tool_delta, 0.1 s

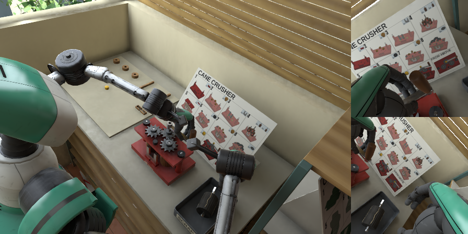R 196 588 390, 0 100 0, 52 1 86, 44, tips 15 17 124, 23 76 126, 6 77 126, -10 40 66, -21 39 59. L 92 663 609, 12 99 -9, -74 2 -67, 11, tips 16 -35 123, 23 -61 125, 6 -61 124, -11 -43 56, -22 -42 51. Base. Camera 846, 6 68 73, 100 -9 0

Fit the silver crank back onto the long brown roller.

R500500500500500500501t500499500m500500500r500500500l500500500 L501503501499500504489t502480492i499510497m499511495r500500500l501501500 B500500500
